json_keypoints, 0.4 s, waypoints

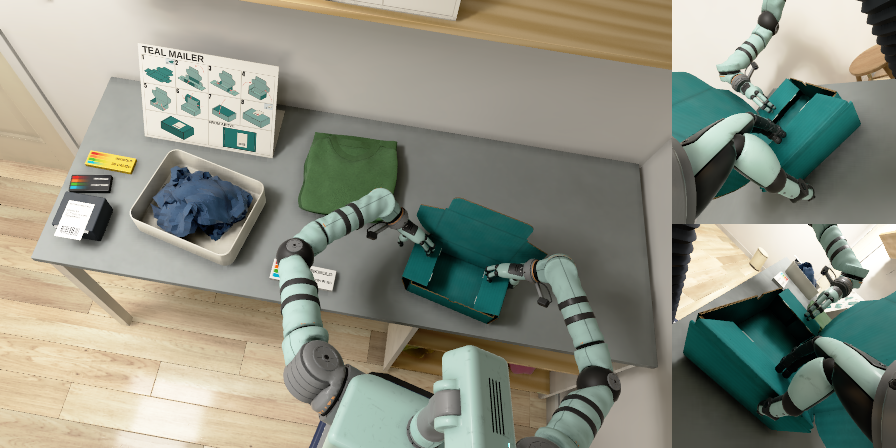R 556 -118 66, -1 5 -100, 1 100 5, 40, tips 13 6 105, 18 58 106, 4 60 106. L 550 130 79, 0 -21 -98, 2 98 -21, 70, tips 13 2 104, 18 -81 105, 5 -80 106. Base. Camera -124 168 1496, 41 13 -90, 39 -92 5
{"right": {"points": [557.1, -124.7, 186.0, 556.1, -148.4, 64.5, 556.7, -88.0, 67.8], "thumb": [13.2, 5.8, 104.9], "index": [18.0, 57.6, 105.6], "middle": [3.7, 60.2, 105.6]}, "left": {"points": [550.0, 155.5, 196.5, 550.9, 173.8, 69.6, 549.1, 85.9, 88.9], "thumb": [12.9, 2.4, 104.3], "index": [17.7, -80.8, 105.3], "middle": [5.3, -79.6, 105.9]}, "base": [0.0, 0.0, 0.000]}

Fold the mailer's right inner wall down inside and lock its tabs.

{"right": {"points": [555.6, -124.0, 183.5, 555.2, -142.1, 62.7, 555.6, -96.7, 64.4], "thumb": [13.4, 10.1, 104.9], "index": [17.7, 51.2, 104.3], "middle": [3.7, 56.3, 105.0]}, "left": {"points": [549.1, 155.0, 193.7, 549.7, 173.7, 67.5, 548.0, 88.8, 84.6], "thumb": [12.7, 1.8, 105.1], "index": [17.7, -80.5, 105.4], "middle": [4.3, -73.7, 106.6]}}
